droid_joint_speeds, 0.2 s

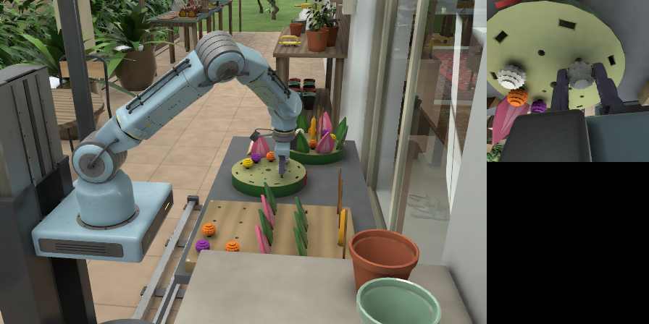R joints -3 47 42 98 -55 59 45, 523 267 44, -1 0 -100, 0 -100 0, 31. Torso joints 484. Base. Camera 576 -1049 629, -12 91 -40, 99 13 -1

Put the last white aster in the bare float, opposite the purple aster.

[-0.03, 0.07, -0.06, 0.03, -0.03, -0.11, 0.08, 0.60, 0.000, 0.000, 0.000, 0.00]
